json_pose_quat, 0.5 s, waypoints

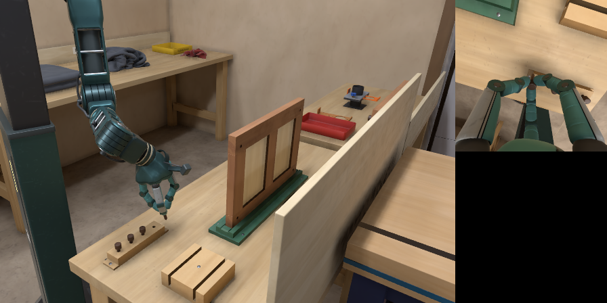R 118 -347 867, 16 -6 -99, -98 -11 -15, 9, tips 0 -11 151, 12 7 151, -12 7 151. Base. Camera -242 -1106 1422, 54 73 -43, 81 -58 3
{"arm": {"position": [0.118, -0.347, 0.867], "rotation": [0.030, -0.739, 0.668, -0.079], "gripper": 0.009, "thumb": [0.000, -0.011, 0.151], "index": [0.012, 0.007, 0.151], "middle": [-0.012, 0.007, 0.151]}, "base": [0.000, 0.000, 0.000]}

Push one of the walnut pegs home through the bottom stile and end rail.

{"arm": {"position": [0.172, -0.355, 0.855], "rotation": [-0.130, -0.822, 0.503, -0.233], "gripper": 0.027, "thumb": [0.000, 0.015, 0.133], "index": [-0.022, -0.012, 0.122], "middle": [0.021, -0.012, 0.123]}}
